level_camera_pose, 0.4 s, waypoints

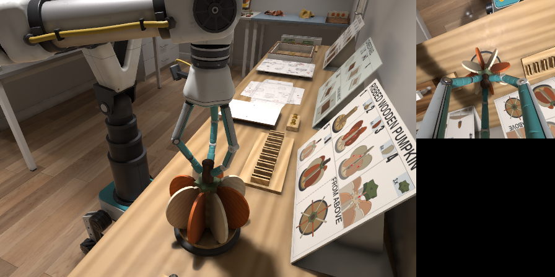R 3 326 414, -1 100 0, 95 1 30, 19, tips 0 -16 199, 13 8 199, -15 7 199. Camera 1303, 1 53 85, 100 -1 0
R501582353499600500595501530019t500500500i500500500m500500500

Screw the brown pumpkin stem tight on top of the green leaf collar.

R501582353499600500545500589030t500493500i506503500m494504500
